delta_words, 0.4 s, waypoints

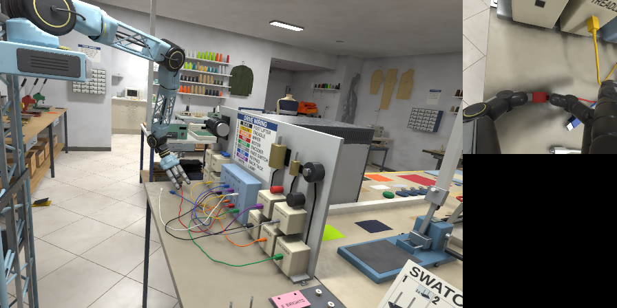R -229 545 1393, 52 85 -6, 33 -26 -91, 36, tips 0 -33 158, 30 118 163, 0 26 160, -30 122 160. Base. Camera 565, 3 24 97, 99 -11 0

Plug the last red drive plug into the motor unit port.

R up 5 close 3t500503500i500506494m500500500r500504496 B500500500
